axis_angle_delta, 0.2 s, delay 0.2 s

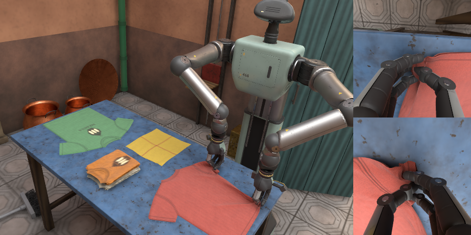R 400 -21 821, 0 0 -100, -90 43 0, 0, tips 0 3 142, 23 -6 142, 0 11 149, -23 -5 143. L 467 257 819, 0 0 -100, 100 -1 0, 0, tips 0 12 144, 23 11 141, 0 -6 148, -23 8 142. Base. Camera 1434 511 1716, -70 -53 -48, -63 77 6

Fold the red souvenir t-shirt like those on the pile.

right position: 0.0 0.0 -0.1; rotation: 0.38 0.40 0.83 0.1; thumb: 0.0 1.8 -1.2; index: 0.0 -0.3 -0.1; middle: 0.0 -2.0 -0.9; ring: 0.0 -0.5 -0.3
left position: -0.1 0.1 -0.3; rotation: 0.21 0.97 0.14 0.2; thumb: 0.0 -2.4 -1.3; index: 0.0 0.2 -0.1; middle: 0.0 1.9 -0.9; ring: 0.0 0.5 -0.3
base: 0.0 0.0 0.0
